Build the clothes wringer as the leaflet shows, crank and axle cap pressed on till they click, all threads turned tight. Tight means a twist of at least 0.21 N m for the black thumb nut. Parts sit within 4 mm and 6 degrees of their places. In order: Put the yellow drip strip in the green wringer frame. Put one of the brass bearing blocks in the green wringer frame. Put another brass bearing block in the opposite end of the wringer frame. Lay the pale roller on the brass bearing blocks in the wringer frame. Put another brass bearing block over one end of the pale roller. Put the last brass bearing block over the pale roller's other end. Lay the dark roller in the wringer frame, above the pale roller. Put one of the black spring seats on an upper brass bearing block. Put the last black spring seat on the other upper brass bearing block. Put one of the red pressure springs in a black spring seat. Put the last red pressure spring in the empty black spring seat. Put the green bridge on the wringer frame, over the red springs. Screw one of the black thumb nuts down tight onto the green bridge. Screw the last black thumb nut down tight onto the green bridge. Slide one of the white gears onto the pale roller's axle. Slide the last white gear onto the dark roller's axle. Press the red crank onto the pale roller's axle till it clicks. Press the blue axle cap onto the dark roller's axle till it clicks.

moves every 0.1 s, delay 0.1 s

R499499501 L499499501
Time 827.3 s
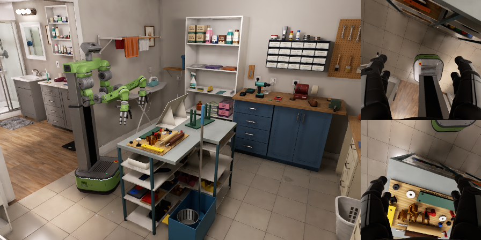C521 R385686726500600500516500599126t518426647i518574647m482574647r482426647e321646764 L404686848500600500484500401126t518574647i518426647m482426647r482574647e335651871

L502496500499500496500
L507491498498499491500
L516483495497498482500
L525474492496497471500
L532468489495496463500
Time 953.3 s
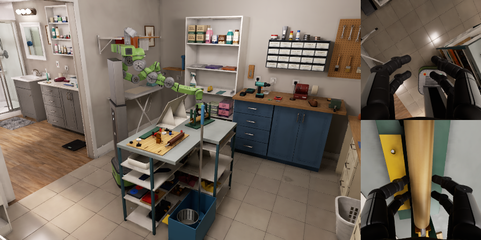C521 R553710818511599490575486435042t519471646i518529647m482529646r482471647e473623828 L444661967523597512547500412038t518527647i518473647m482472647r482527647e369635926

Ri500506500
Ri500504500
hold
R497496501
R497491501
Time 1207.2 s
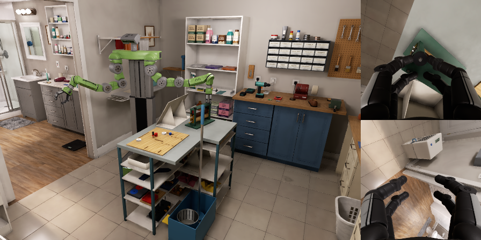C521 R216661789444570456445429456053t519466646i518535646m482535646r482466646e306646861 L573676838500600500474500403023t519518646i518479647m482490643r482509643e498625847

L499499503t500501500i500499500m500495502r500505502
Lt499502500i500499500m500493502r500507502
L498500501500500500500t499503500i500498500m500494502r500506502
Lt500503500i500498500m500495501r500505501
Lt500504500i500496500m500493501r500507501
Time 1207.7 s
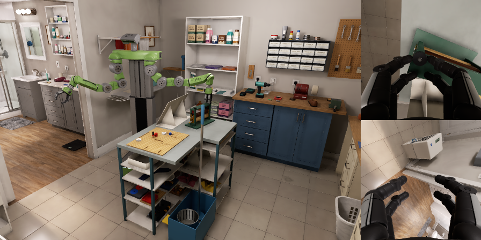C521 R216661789444570456445429456053t519466646i518535646m482535646r482466646e306646861 L573676839500600500462500407029t519521646i518476648m482484645r482516645e497625847

Lt500503500i500497499m500492501r500507501
L500499501t500503500i500499499m500491501r500506501
Li500501499m500492501r500504500
Lm500496500r500503500
Li500501500m500499500
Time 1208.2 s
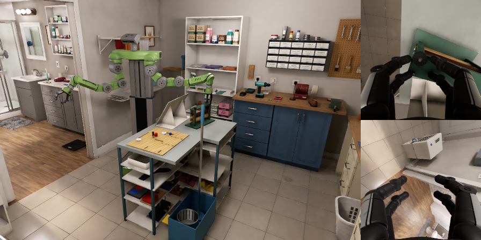C521 R216661789444570456445429456053t519466646i518535646m482535646r482466646e306646861 L573676839500600500462500407035t519525647i518474646m482474646r482524646e498625847

Lm500501500
hold
Lm500501500
L499499501500497500500
L499499499500480500500
L499498496500461500500
L499498494500451500500
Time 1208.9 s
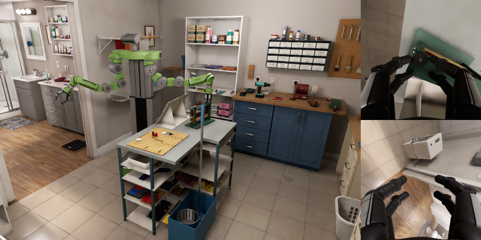C521 R216661789444570456445429456053t519466646i518535646m482535646r482466646e306646861 L573676838500600500489500401034t519525647i518475647m482473647r482525646e498626847

L500499493500449500500
L501499493500449500500
L502499494500452500500
L501499497500469500500
Lt500497500i500503500m500502500r500498500
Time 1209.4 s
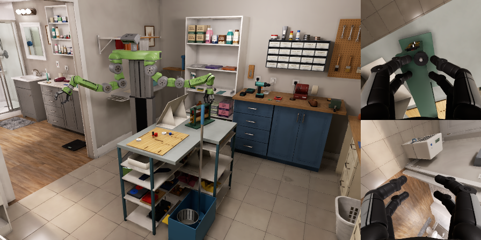C521 R216661789444570456445429456053t519466646i518535646m482535646r482466646e306646861 L574676835500600500562500421034t519525647i518475647m482474646r482525646e499628845

L499499501500498500500t500495500i500505500m500505500r500496500
hold
Lt500495500i500505500m500505500r500496500
Lt499500500i500505500m500505500r500496500
Li500501500m500505500r500496500
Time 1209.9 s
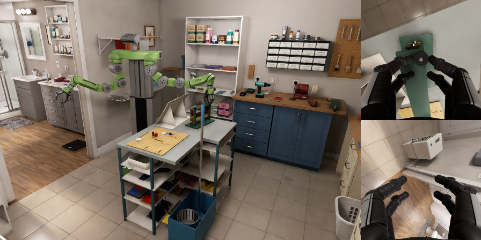C521 R216661789444570456445429456053t519466646i518535646m482535646r482466646e306646861 L574676834500600500565500424025t519521647i518479647m482481646r482520646e500628845

Lm500505500r500496500
Li500500499m500505500r500496500
Lm500505500r500496500
Lt501500500m500505500r500496500
Lm500505500r500496500
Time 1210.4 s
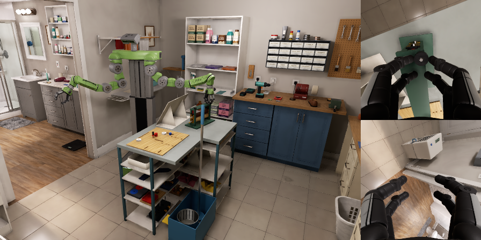C521 R216661789444570456445429456053t519466646i518535646m482535646r482466646e306646861 L574676835500600500565500424027t518522647i518479646m482488647r482514646e500628845

Lm500505500r500496500
Lm500505500r500496500
Li500500501m500505500r500496500
Lm500504500r500496500
Lr500496500
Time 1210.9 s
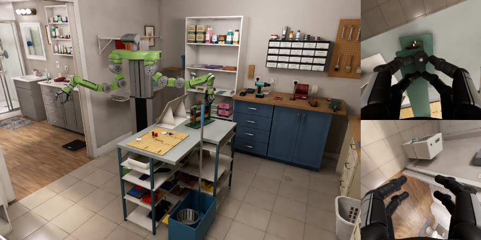C521 R216661789444570456445429456053t519466646i518535646m482535646r482466646e306646861 L574676835500600500565500424027t519522647i518478647m482494647r482509647e500628845

Lt500499500i500502500r500497500
Lt500484494i500523491m500521488r500480489
Lt500470485i500541476m500539471r500463473
Lt500462477i500551462m500548455r500453458
Li500550463m500546456r500455459
Li500549464m500546457
L499498501500502500500t499466480i500547467m500544461r500457463
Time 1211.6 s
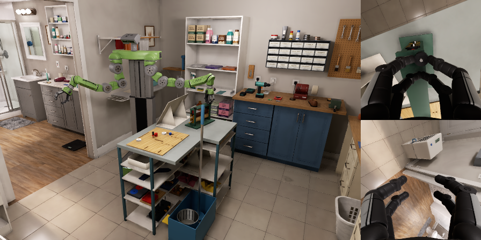C521 R216661789444570456445429456053t519466646i518535646m482535646r482466646e306646861 L574676835499600500565501424020t519518645i518482646m482497646r482506645e500628845

L498498502500509500500t499472485i500541475m500538470r500463472
L497498503499517500500t499478490i500533482m500531478r500469480
L496498504499521500500t500480492i500531485m500529481r500472483
L497498504500522499500t500476489i500536480m500534476r500467478
L498498504500523499500t500472486i500540476m500538471r500463473
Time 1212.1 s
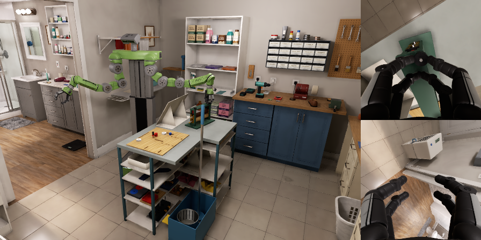C521 R216661789444570456445429456053t519466646i518535646m482535646r482466646e306646861 L574676835499600500546500411021t519519646i518482646m482497646r482506646e499628846

L498498504500523500500t499468482i500544471m500541465r500459467
L499498505500523500500t499466480i500548466m500544460r500456462
L499498505500522500500t499464479i500549464m500546458r500455460
L499498505500522499500
L499498504500521499500
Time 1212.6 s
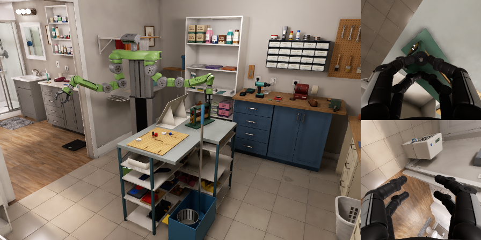C521 R216661789444570456445429456053t519466646i518535646m482535646r482466646e306646861 L573676837499600500508500400020t520518645i518482646m482497646r482506645e498626847

L499498503500514500500
L500498502500506500500
hold
hold
Lt499481491i500529486m500527482r500473483
Lt500501500i500501500m500501500r500499500
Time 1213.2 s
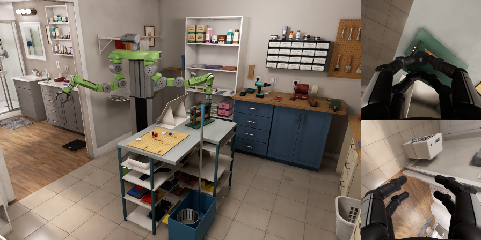C521 R216661789444570456445429456053t519466646i518535646m482535646r482466646e306646861 L573676838500600500492500400021t520518645i518482646m482497646r482506646e498626847

Li500499500m500499500r500501500
Lt500501500i500499500m500499500r500501500
Lt500501499i500499499m500499499r500501499
Lt500502499i500498499m500499499r500501499
Lt499508500i500492500m500489500r500512500
Lt499508501m500483500r500515501
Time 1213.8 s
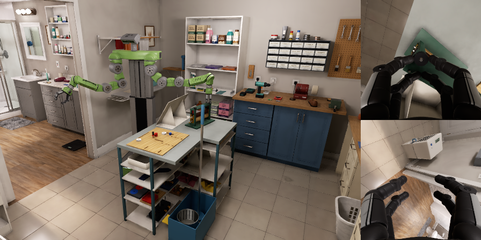C521 R216661789444570456445429456053t519466646i518535646m482535646r482466646e306646861 L573676838500600500491500400030t520524645i518477646m482492646r482511645e498626847

Lt499505501i500496501m500483501r500514501
Lt499500501i500500501
Lt499497500i500502500
hold
Lt500498500
Li500501500
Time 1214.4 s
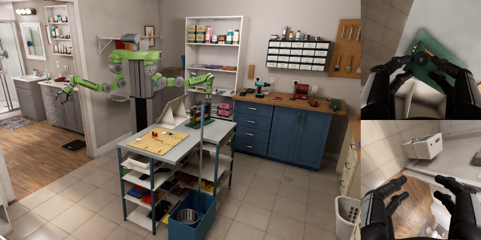C521 R216661789444570456445429456053t519466646i518535646m482535646r482466646e306646861 L573676838500600500491500400035t518526646i518474647m482475647r482525647e498626847

hold
L499499499500488500500
L499499496500467500500
L501499494500451500500
L502499493500445500500
L502499495500456500500
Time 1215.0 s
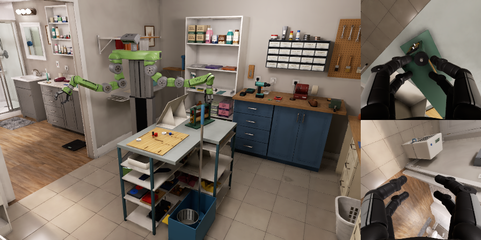C521 R216661789444570456445429456053t519466646i518535646m482535646r482466646e306646861 L574676835499600500549500413034t519525646i518475647m482475647r482525647e499627846

L501499498500477500500
Lt500496500i500505500m500505500r500495500
hold
Lt500496500i500505500m500505500r500495500
Lt500496500i500505500m500506500r500495500
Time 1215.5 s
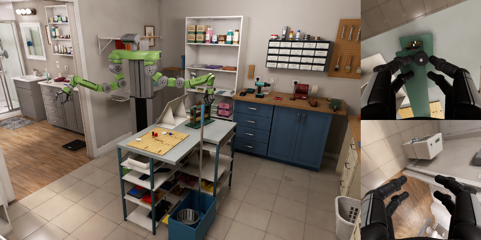C521 R216661789444570456445429456053t519466646i518535646m482535646r482466646e306646861 L574676835499600500565501424027t519522646i518479647m482480647r482520647e500628845

Lt500498500i500505500m500505500r500495500
Lt500501500i500501500m500506500r500495500
Li500500499m500506500r500495500
Lm500506500r500495500
Lm500506500r500495500
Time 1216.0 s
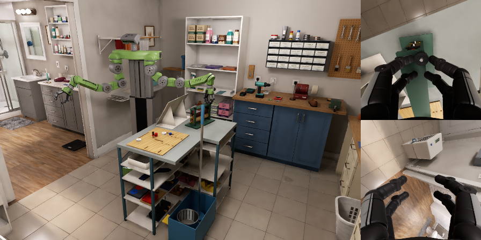C521 R216661789444570456445429456053t519466646i518535646m482535646r482466646e306646861 L574676835499600500565501424027t519522647i518479647m482488647r482513647e500628845

Lm500506500r500495500
Lm500506500r500495500
Lr500495500
Lr500495500
Lt500485495i500521492m500520489r500481490
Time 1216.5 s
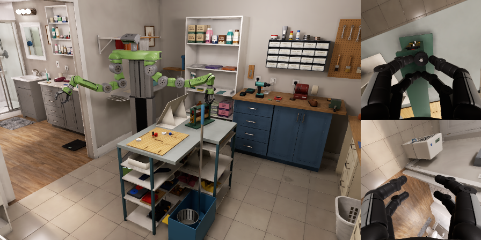C521 R216661789444570456445429456053t519466646i518535646m482535646r482466646e306646861 L574676835499600500565501424027t519522647i518479647m482494648r482508647e500628845

Lt500471486i500539478m500538471r500464473
Lt500463477i500549464m500547455r500454457
Lt500464478i500548465m500546457r500456459
Li500549465r500455460
L498498501500504499500m500546458r500456460
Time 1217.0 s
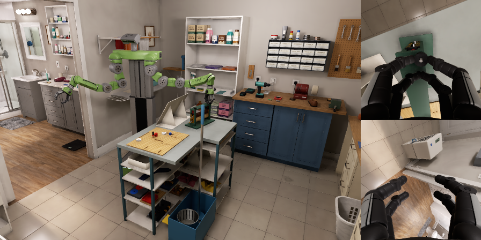C521 R216661789444570456445429456053t519466646i518535646m482535646r482466646e306646861 L575676835499600500565501424020t519518645i518482645m482496646r482505645e500628845

L497498502500513499500
L496498503500519500500
L497498504500521500500
L498498504500522500500
L498498505500522500500
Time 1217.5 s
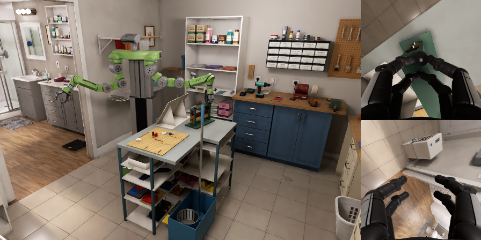C521 R216661789444570456445429456053t519466646i518535646m482535646r482466646e306646861 L574676836499600500539501408020t520518645i518482645m482496646r482505645e499627846

L498498505499522500500
L498498504499522500500
L499498504500518499500
L499498502500510499500
hold
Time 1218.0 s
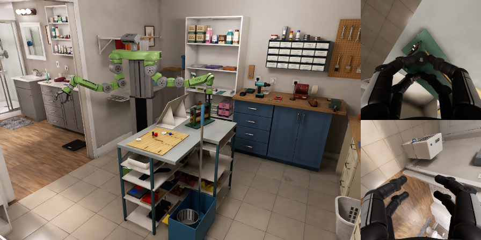C521 R216661789444570456445429456053t519466646i518535646m482535646r482466646e306646861 L573676837500600500511500401020t521518645i518482645m482496646r482505645e498626847

L499498501500502500500
hold
Lt497465479i501548465
Lt498481492i501528487m500528483r500474484
Lt501500500i500501500m500501500r500499500
Lt500501500i500499500m500499500r500501500
Lt500501500i500499500m500499500
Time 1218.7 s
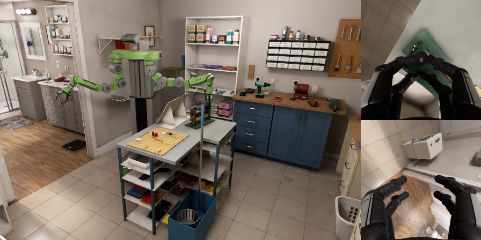C521 R216661789444570456445429456053t519466646i518535646m482535646r482466646e306646861 L573676837500600500510500400023t521520646i518481646m482495647r482506646e498626847

Lt499501499i500499499m500499499r500501499
Lt500502499i500499499m500499499r500501499
Lt499508500i500493500m500490500r500511500
Lt498508501i500492501m500484500r500516501
Lt498505501i500494501m500484500r500515501
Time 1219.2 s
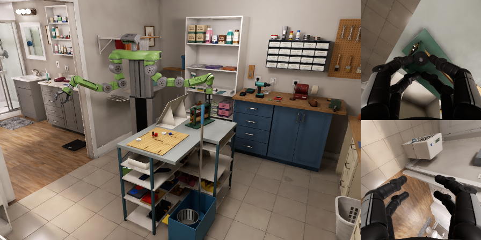C521 R216661789444570456445429456053t519466646i518535646m482535646r482466646e306646861 L573676837500600500509500400034t520526645i518476646m482489646r482512645e498626847

Lt499500501i500499501
Lt499498500i500503500m500495500
Lt500497500i500503500
hold
hold
hold
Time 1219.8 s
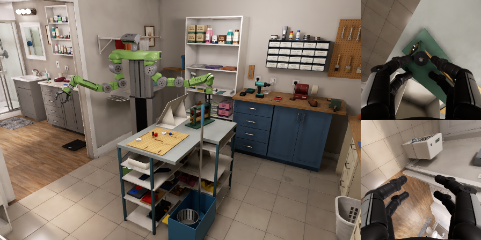C521 R216661789444570456445429456053t519466646i518535646m482535646r482466646e306646861 L573676837500600500509500400035t519526646i518475647m482476646r482525646e498626847

L498491500
L495484497500499500500
L484480484500495501500
L471483470500491502500
L462486459499487502500
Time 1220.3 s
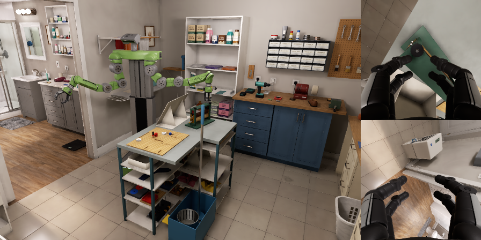C521 R216661789444570456445429456053t519466646i518535646m482535646r482466646e306646861 L567669831499600500515500401035t519525646i518475647m482475646r482525646e494625843

L456490453499485502500t500504500i500496500m500496500r500504500
L453493451499485503500t500508500i500492500m500492500r500508500
L452494451499485504500r500508500
L452495452499485504500
L452496452499484503500
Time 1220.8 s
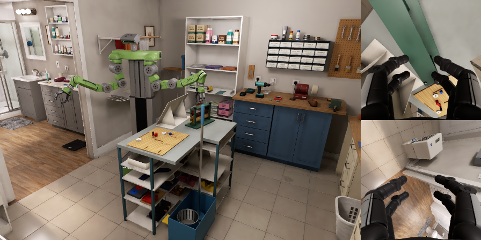C521 R216661789444570456445429456053t519466646i518535646m482535646r482466646e306646861 L544665805496600498540500409049t519533646i518468647m482468646r482532646e480628834

L451501453499484503500
L451506454499485503500
L451511455498485503500
L451515456498485503500
L450516457498485503500
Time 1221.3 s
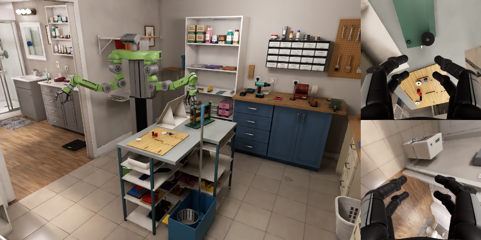C521 R216661789444571456445429456053t519466646i518535646m482535646r482466646e307646861 L522668783493600495562500421050t519533646i518467647m482468646r482533646e468631828

L450517458498485503500
L450517458498485502500
L449517459497485502500
L449516460497485502500
L448516462497486502500
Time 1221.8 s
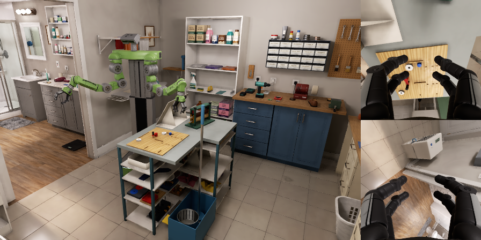C521 R216661789444571456445429456053t519466646i518535646m482535646r482466646e307646861 L494678759492599489582500443050t519533646i518467647m482468646r482533646e454647821

L447516462497486502500
L447517463497485502500
L447516463497485502500
L446516464497485502500
L445516465497485501500
